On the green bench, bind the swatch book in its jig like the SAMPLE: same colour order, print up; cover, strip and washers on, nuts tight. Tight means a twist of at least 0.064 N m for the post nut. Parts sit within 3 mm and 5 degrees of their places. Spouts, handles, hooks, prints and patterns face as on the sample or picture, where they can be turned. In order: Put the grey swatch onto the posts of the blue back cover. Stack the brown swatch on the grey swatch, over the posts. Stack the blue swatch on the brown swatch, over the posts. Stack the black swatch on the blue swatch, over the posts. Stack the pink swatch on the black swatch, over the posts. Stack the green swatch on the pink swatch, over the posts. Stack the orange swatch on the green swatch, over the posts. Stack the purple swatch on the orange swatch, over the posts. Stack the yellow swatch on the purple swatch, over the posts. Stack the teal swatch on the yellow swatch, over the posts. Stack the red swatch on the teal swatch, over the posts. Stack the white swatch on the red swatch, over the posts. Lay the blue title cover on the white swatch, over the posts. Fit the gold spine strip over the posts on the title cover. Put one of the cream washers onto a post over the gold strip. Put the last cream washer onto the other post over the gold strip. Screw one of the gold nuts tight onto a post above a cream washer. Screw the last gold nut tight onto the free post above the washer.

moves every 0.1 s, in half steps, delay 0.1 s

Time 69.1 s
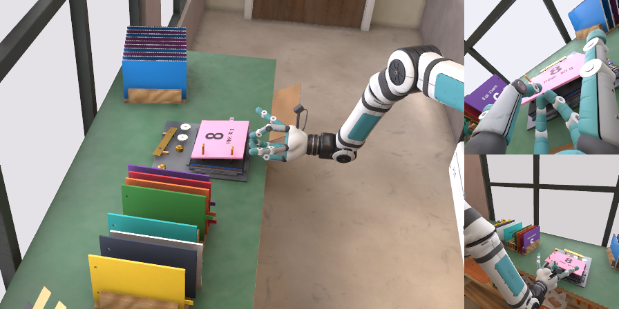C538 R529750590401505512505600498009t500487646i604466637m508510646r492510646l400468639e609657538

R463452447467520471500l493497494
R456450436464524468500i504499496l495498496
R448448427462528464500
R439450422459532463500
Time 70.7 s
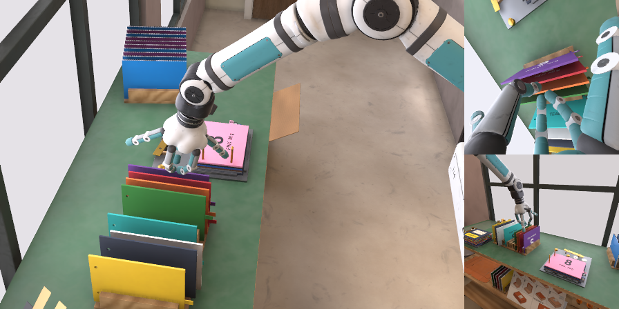C538 R479721520483598514504515401012t500486647i613464629m508511647r492511646l388463629e569601483

R483514466482522484500
R490514478488514488500
R495512489492508493500
R500506496496504495500
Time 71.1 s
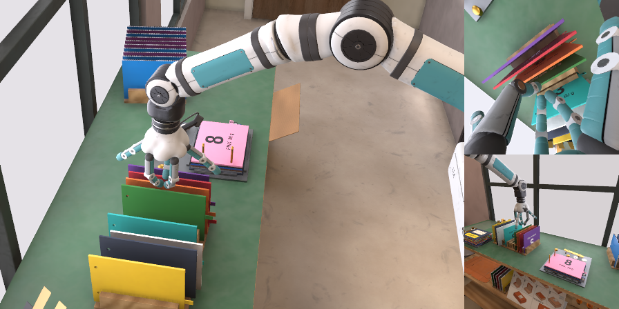C538 R474724511498600502487502401012t500486647i613464629m508511647r492511646l388463629e562614482

hold
hold
hold
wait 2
R502498504
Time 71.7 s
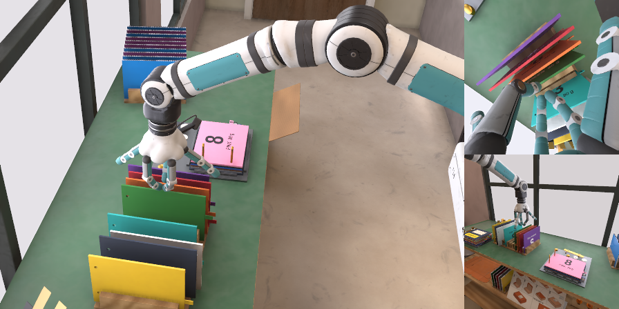C538 R474725510500600501486501401012t500486647i613464629m508511647r492511646l388463629e562617482

R502500505
hold
hold
hold
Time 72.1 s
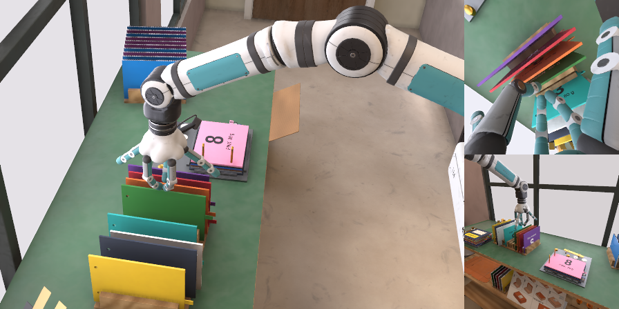C538 R474725511500600500486501401012t500486647i613464629m508511647r492511646l388463629e562617483

R501510502
R497524503499500503500
R500530504
R503526501
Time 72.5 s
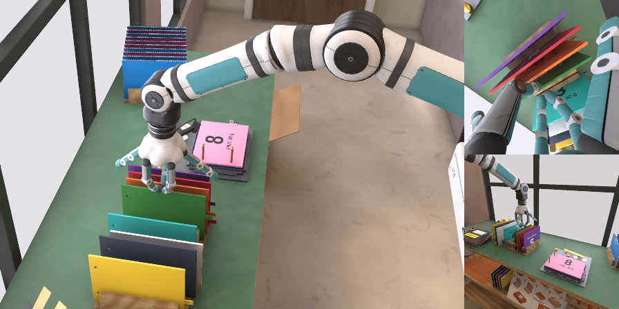C538 R473728511499600500486500401012t500486647i613464629m508511647r492511646l388463629e561619483

R503518501
R502512499
R503506501
hold
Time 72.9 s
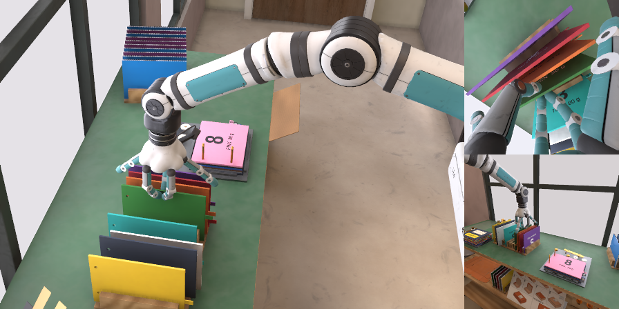C538 R473733511499600500486500401011t500486646i613464629m508511647r492511646l388463629e560622484

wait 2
Rt500503500m498497500r502497500
Rt500504500m497496500r503496500
Rt500504500m497496500r503496500
R502498499t500505500m496495499r504496499
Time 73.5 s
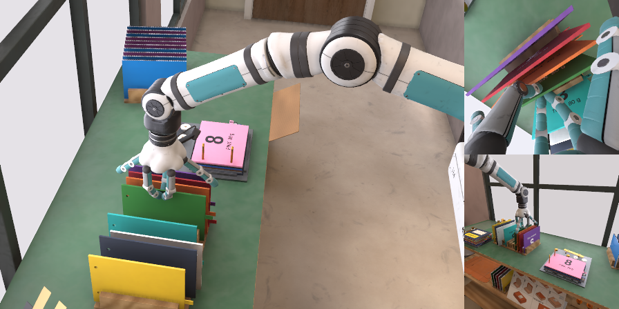C538 R473733511499600500486500401006t500489647i613464629m507509647r493509647l388463629e560623484

Rt500501500m496495501r502499499
Rt500509494i497500502m494492494r506493494l501501501
R503500501t500517487i494502505m489486487r511486488l504501503
Rt500524482i494502505m486482482r514482484l507502506
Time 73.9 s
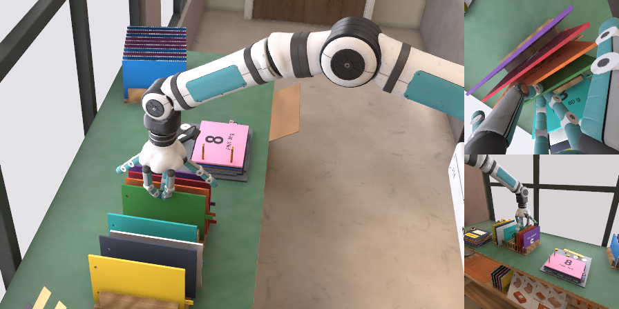C538 R473733511499600500486500401003t500491647i611464630m506507648r494507647l388464630e560623484

R503490501t500522484i494502505l506502505
R503480501i494502505r513483486l506502505
R503462501i494502505l506502505
R504444500i494502504m487483485l506502504
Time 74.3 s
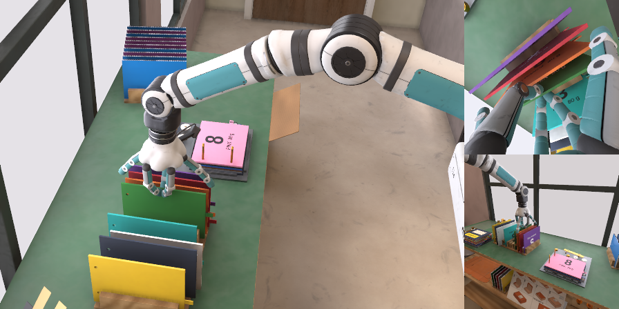C538 R473730511499600500486500401001t500492646i604466636m506507647r495507646l396466636e561622484

R511424500i494502504l506502504
R521408497i493502504r512483486
R533396496i493502504l505502503
R545394493499500498500i493502504
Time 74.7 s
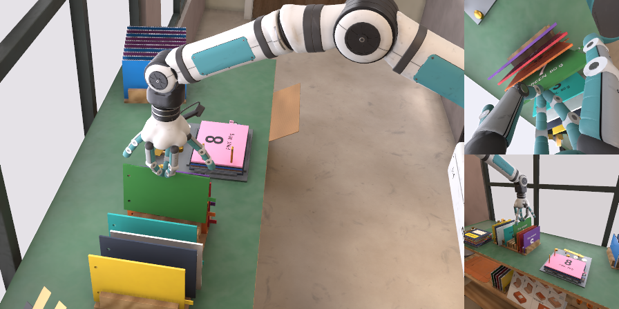C538 R476713511499600500486500401001t500492646i597469641m506507647r495507646l402468641e564610483

R553398496500498500500i494502503l504502502
R557406501503494503500l503501502
R556420512511488506500i497501501l503501502
R549440531517480510500
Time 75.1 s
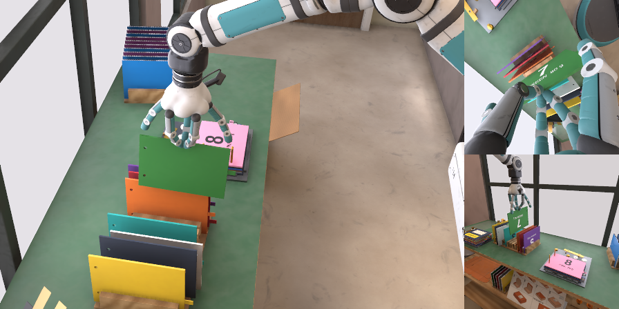C538 R487692511497600502489502401001t500492646i590471645m506507647r495507646l406470643e576590480

R540464546522476514500
R532488556523474518500l500500499
R527504560523474518500
R527516565523474518500r512482486l500500499
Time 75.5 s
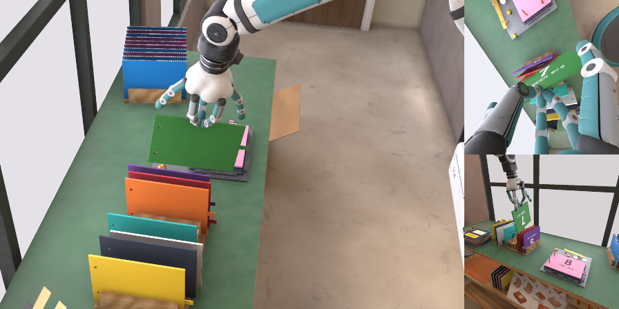C538 R495687521483597517506518402001t500492646i589471645m506507647r495507646l409471644e587577478

R526522567523474518500l502501501
R525528570523476518500
R522532569522476519500
R522534569522476519500
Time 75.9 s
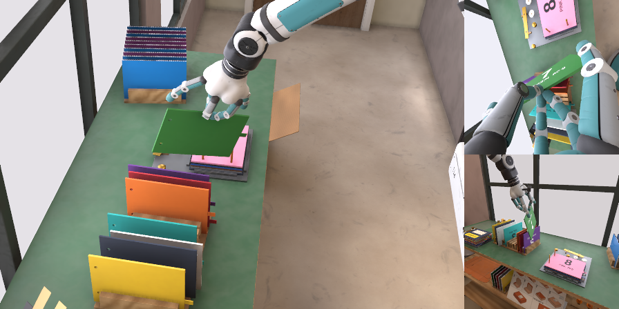C538 R499692536467590528521536409001t500492646i589471645m506506646r495506646l410471645e592574481

R524536568524476520500
R524538568524476520500
R523540566522476521500
R523538566522476521500
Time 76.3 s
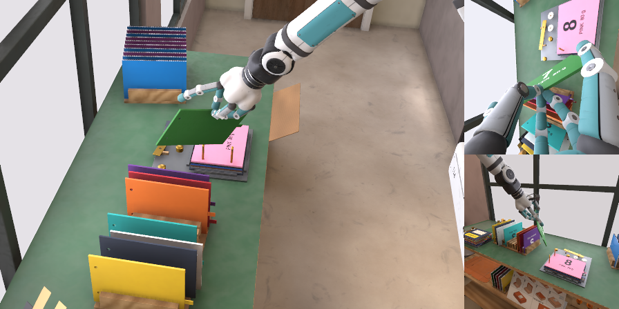C538 R503701551449579535530554421001t500492646i589471645m506506646r495506646l411471645e593577489

R526538567522476521500
R525540566522476521500m488484486r513483485
R525542561522476521500
R524540557522476521500m487483484
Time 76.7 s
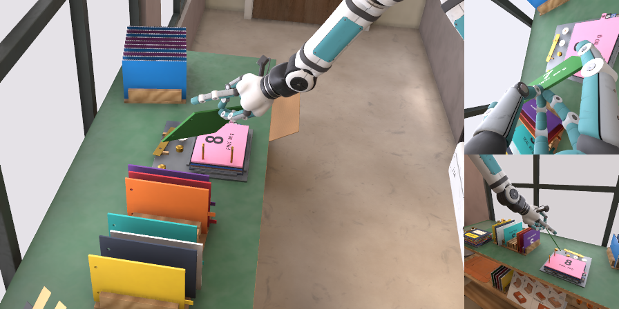C538 R507710565432564535534571438001t500492645i589471645m506506647r495506646l411471645e593585501

R525540557523478522500m486485486r512485487
R526542554523480522500
R527540549522480521500t500496503i524492484m498502501r500502501l477492484
R518524529515486513500t500499503m496499503r503499503
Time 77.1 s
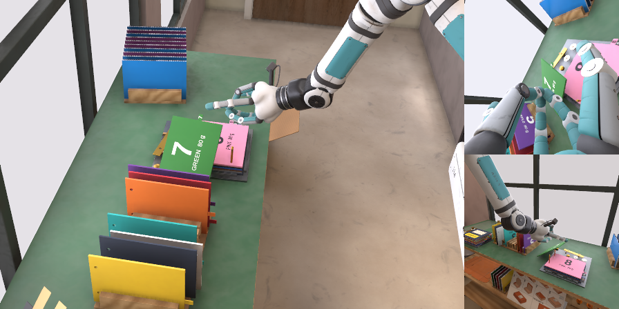C538 R512718578417546532531585457000t500495644i589471645m506504646r495505645l410471645e594599517

Rm495498503r504498504
Rt500503500m494496500r505496501
R501496497t500510494i499500501m489488493r509490492l500500501
R502498499t500518488i495502504m484482488r513484488l504501504
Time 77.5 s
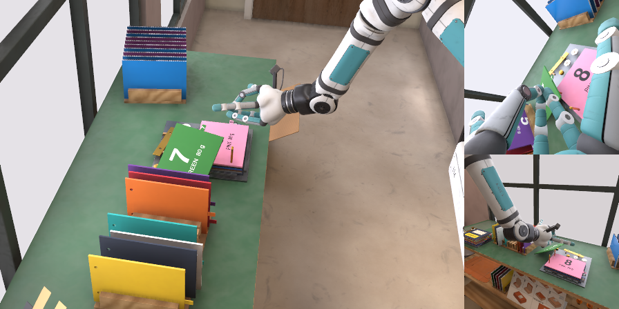C538 R513720580414542530529588462000t500493647i612464630m507505651r494505650l388464630e596605522

R502498499498502501500t500513490i496501504m487487490r510490491l504501503
R502498499494506501500t500501497i501500500m495498496r504498495l501500500
R499496498487512501500t500490500i504499497m503508497r497509498l496499497
R497494499484518503500t500488501i503499497m505511498r496510498
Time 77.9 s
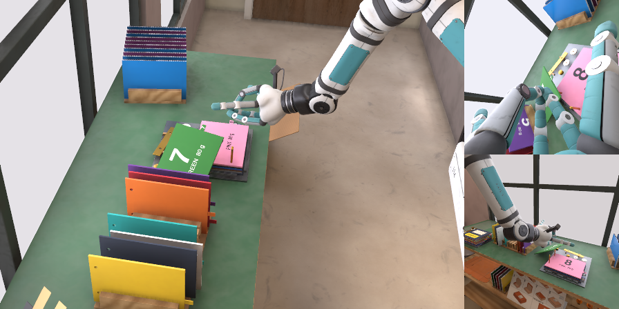C538 R513720581415542531527586458000t500494645i610464632m506504650r494504648l392465633e596605522

R497494499477526504500m505512500r496509499
R498494501474530505500i502499498m503506499
R498492501468536506500t500499501i503499497m501502499r499502500
R497492499461544506500
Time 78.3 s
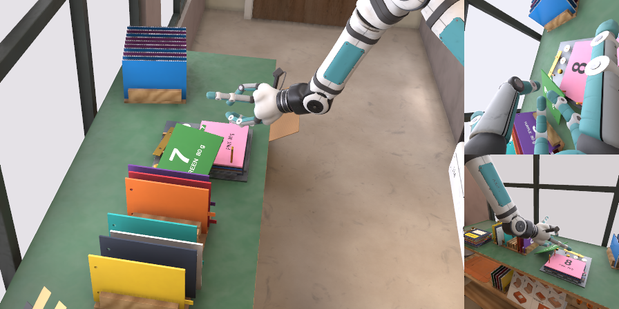C538 R513720581421546540514578439019t500483646i611464631m510514647r490514646l387464629e594602519

R497490499458548508500i501500499
R497490499456550509500i501500499
R499490498454552510500
R501490497454552510500i502499498
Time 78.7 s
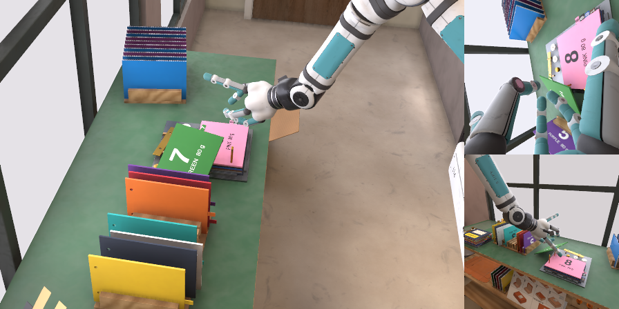C538 R512719582434556550483553417019t500483647i611464631m510514647r490514647l387464629e591597513

R501490497454550510500
R501490497455550512500
R503490497455550512500
R503490497453550512500
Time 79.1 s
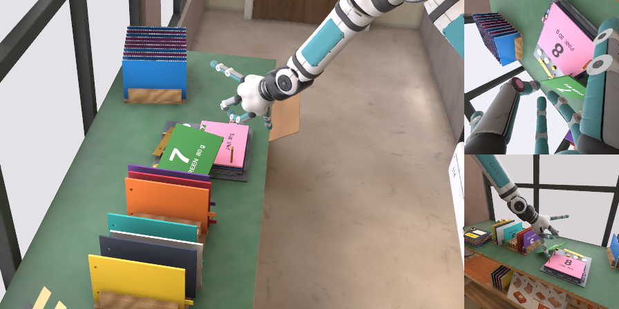C538 R513718581448569550447520418019t500483647i613463629m510514647r490514647l387464629e590593508

R505490496453548512500
R505490498452546515500
R508490499452546515500
R508492499453546517500
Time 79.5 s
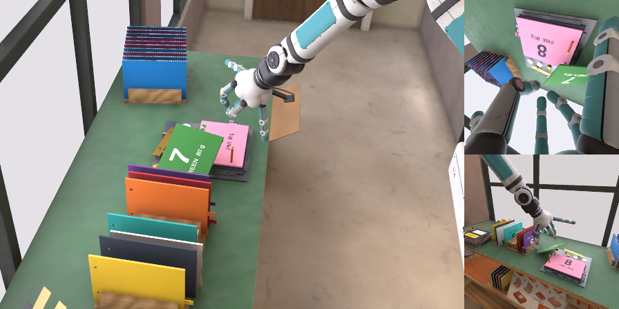C538 R513716580457581540420487441019t500483647i613463629m510514647r490514647l387464629e590591507

R508492499451546518500
R508492499449546518500
R511492500450544520500
R511492500453544521500
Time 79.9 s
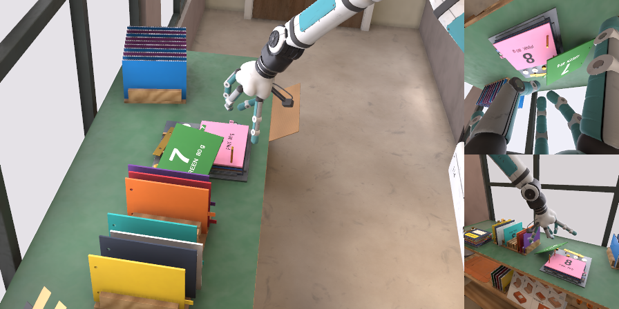C538 R515715580457587523410460483019t500483647i613463629m510514647r490514647l387464629e593592509

R509492500453542521500
R509492500451542522500
R512494501449542523500
R510494502449542523500
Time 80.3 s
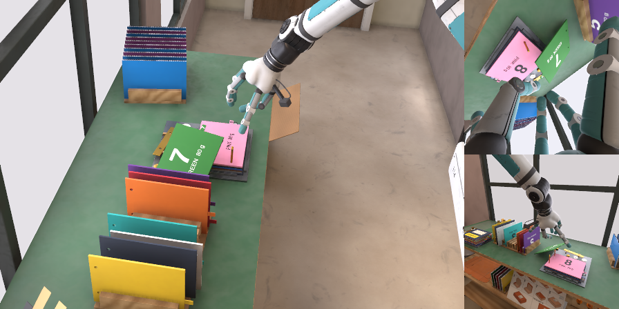C538 R516714580447585507420448529019t500483647i613463629m510514647r490514647l387464629e596593514

R510496502449542523500
R509496500452542524500
R509498500452540524500
R509498500450540525500
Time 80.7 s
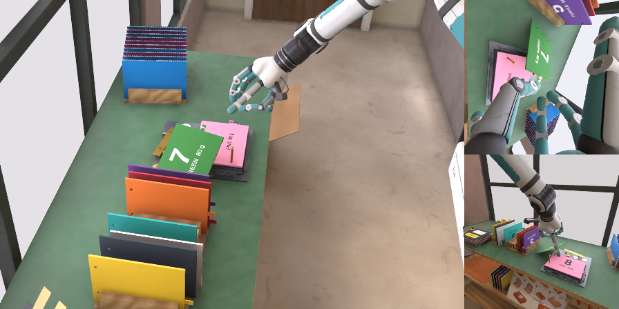C538 R517713580433574495445455570019t500483647i613463629m510514647r490514647l387464629e600597520

R510498502450540525500
R508502499450540525500
R508504499451540527500
R505506498451540527500
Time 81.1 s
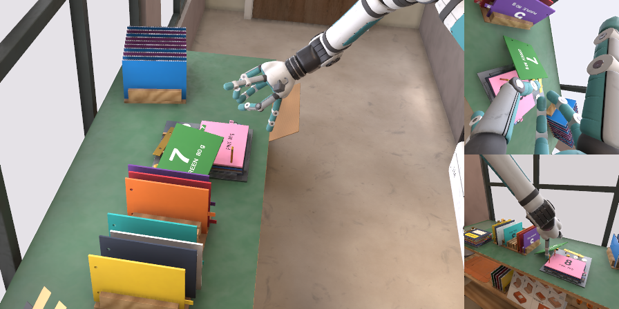C538 R518713580419558492477481595019t500483647i613463629m510514647r490514647l387464629e603601524

R505506496451540527500
R503510492451540527500
R500514491451540527500
R499520487451540527500
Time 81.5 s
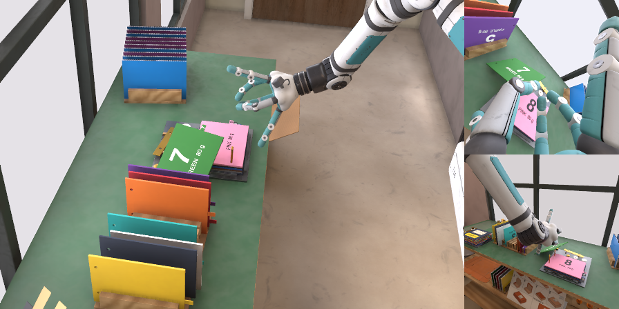C538 R518715580407537502511522597019t500483647i613463629m510514647r490514647l387464629e604607528

R496526482451540528500
R493534475452540530500
R488546464452540530500
R483560453453538528500
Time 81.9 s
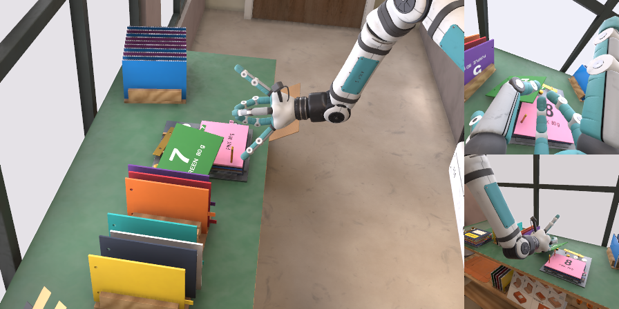C538 R517721577404522518527555579019t500483647i613463629m510514647r490514647l387464629e600613529

R480566445462534523500
R481568443471528519500
R483562448480520513500
R487554457486514508500
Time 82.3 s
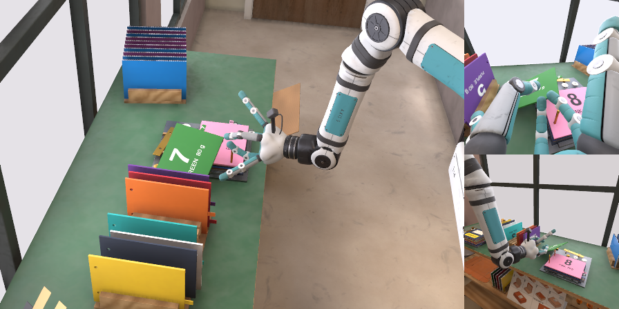C538 R512736566407513535531579553019t500483647i613463629m510514647r490514647l387464629e588627525

R490548474494510505500
R491542491
R491532500
R494520501
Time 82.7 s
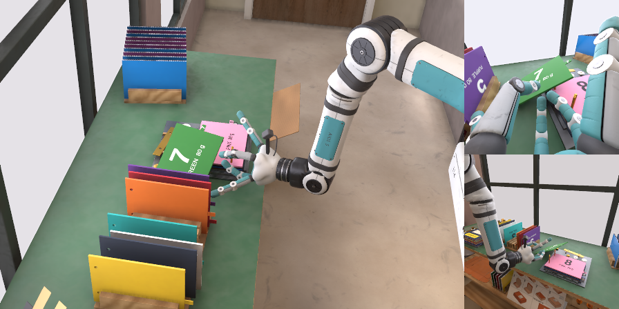C538 R510746562409512540532582548019t500483647i613463629m510514647r490514647l387464629e582638522

R498510501
hold
hold
hold
hold
